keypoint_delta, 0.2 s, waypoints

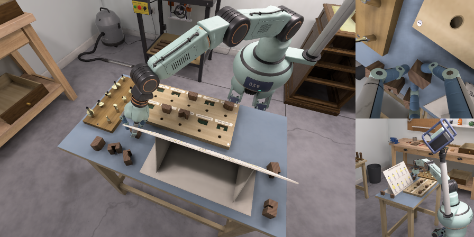R -191 596 403, -33 93 -15, 89 26 -37, 28, tips 0 -20 146, 20 11 146, -20 11 146. Base. Camera 612, -1 79 61, 100 1 0

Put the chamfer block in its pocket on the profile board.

R500500500514504494486496506t500503499i493496498m508496498 B500500500
